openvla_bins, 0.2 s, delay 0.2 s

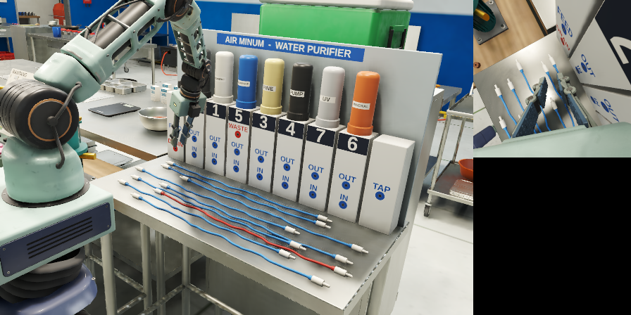R -193 -61 1362, -27 74 62, 77 -23 60, 24. Base. Camera 563, 5 -93 -36

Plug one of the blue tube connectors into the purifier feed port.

124 140 143 131 122 126 45 128 128 128
